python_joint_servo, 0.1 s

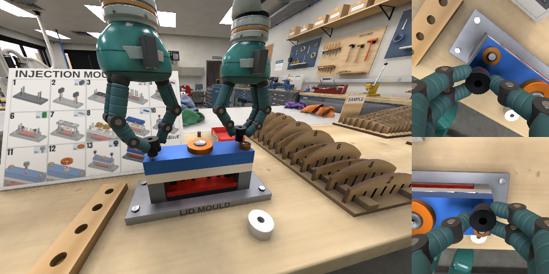R joints 93 34 -68 85 -90 94 -44, 477 -24 993, 1 1 -100, 39 -92 -1, 16, tips 0 -16 145, 12 18 146, -12 15 145. L joints 95 58 -76 114 -83 86 38, 397 126 996, 1 0 -100, 78 -62 1, 16, tips 0 16 145, 12 -17 146, -12 -16 146. Torso joints 485. Base. Head 7 22. Camera 200 11 1080, 92 11 -37, 12 -99 0
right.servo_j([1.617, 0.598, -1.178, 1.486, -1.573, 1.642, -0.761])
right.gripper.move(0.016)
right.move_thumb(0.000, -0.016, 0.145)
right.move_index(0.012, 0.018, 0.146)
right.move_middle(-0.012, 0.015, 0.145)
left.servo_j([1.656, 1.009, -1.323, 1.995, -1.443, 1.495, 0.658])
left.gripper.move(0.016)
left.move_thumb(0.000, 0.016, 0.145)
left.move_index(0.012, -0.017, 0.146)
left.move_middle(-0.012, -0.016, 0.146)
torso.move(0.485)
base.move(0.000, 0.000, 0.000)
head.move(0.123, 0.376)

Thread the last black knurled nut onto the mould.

right.servo_j([1.621, 0.597, -1.176, 1.480, -1.571, 1.644, -0.266])
right.gripper.move(0.001)
right.move_thumb(0.000, 0.006, 0.134)
right.move_index(0.012, -0.002, 0.138)
right.move_middle(-0.012, 0.000, 0.139)
left.servo_j([1.652, 1.008, -1.314, 2.003, -1.442, 1.508, 0.187])
left.gripper.move(0.001)
left.move_thumb(0.000, -0.005, 0.136)
left.move_index(0.012, -0.002, 0.140)
left.move_middle(-0.012, 0.002, 0.138)
torso.move(0.484)
head.move(0.121, 0.376)
